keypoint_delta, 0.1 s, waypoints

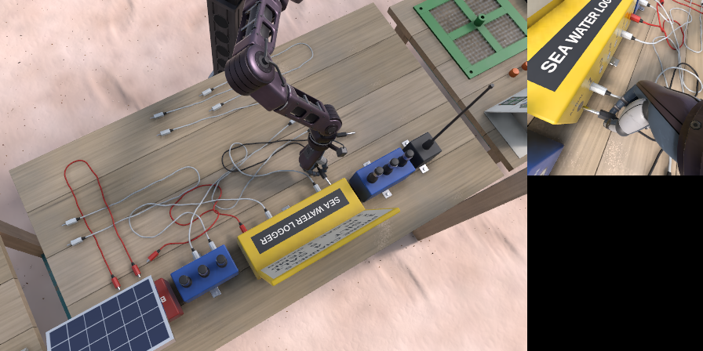R 230 1190 406, 51 85 -14, -82 42 -40, 4, tips 13 27 104, 13 48 105, 6 38 52, -8 36 47, -18 35 43. Base. Camera 1231, 5 95 31, 100 -6 0

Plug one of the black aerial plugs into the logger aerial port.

R506498491497502498504498502t501510497i502489496m500500501r500500500l501499500 B500500501
